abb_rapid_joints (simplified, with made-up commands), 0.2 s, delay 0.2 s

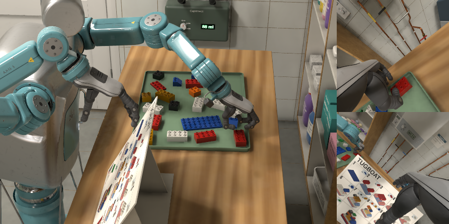R joints 52 124 5 113 123 -81 22, 370 -392 320, 0 0 -100, 100 0 0, 96, tips 15 -12 123, 21 106 124, 4 106 125. L joints 116 -2 -107 59 72 -68 74, 688 -17 45, 0 0 -100, -99 -12 0, 15, tips 17 -26 106, 17 -68 108, 6 -44 75. Torso joints 170. Base. Camera 619 -1457 1036, -9 84 -54, 100 10 -1
T_ROB_R: MoveAbsJ [51.7,123.8,5.0,113.4,122.9,-80.6,22.3], v10, fine, tool0;
T_ROB_R: g_MoveTo 96.0;
T_ROB_R: Set_thumb [15.0,-12.0,123.1];
T_ROB_R: Set_index [21.2,105.6,124.3];
T_ROB_R: Set_middle [4.0,106.3,125.3];
T_ROB_L: MoveAbsJ [115.6,-1.6,-106.5,58.6,72.1,-67.8,74.4], v10, fine, tool0;
T_ROB_L: g_MoveTo 14.5;
T_ROB_L: Set_thumb [17.4,-26.1,106.3];
T_ROB_L: Set_index [17.3,-67.7,107.6];
T_ROB_L: Set_middle [6.1,-43.5,74.6];
Set_torso [169.6];
Set_base [0.0,0.0,0.0];

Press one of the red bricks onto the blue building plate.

T_ROB_R: MoveAbsJ [51.7,123.7,4.8,113.6,122.8,-80.5,22.3], v10, fine, tool0;
T_ROB_L: MoveAbsJ [110.1,-1.8,-102.3,56.5,65.7,-68.7,73.7], v150, fine, tool0;
T_ROB_L: Set_thumb [17.6,-25.6,106.3];
T_ROB_L: Set_index [17.1,-67.0,107.7];
T_ROB_L: Set_middle [6.1,-42.8,74.2];
Set_torso [170.6];
Set_base [0.0,0.2,0.0];
